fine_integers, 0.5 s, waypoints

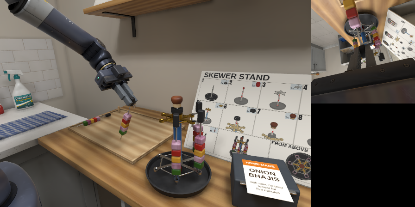R 459 -91 1117, 5 -70 -71, 100 7 0, 13. Base. Camera 103 -505 1272, 72 63 -30, 64 -76 -5
45920,-9108,111680,16975,18152,-6906,1300,0,0,0

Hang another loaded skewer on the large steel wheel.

41047,-20192,114863,18640,12310,-11941,734,13,18,4
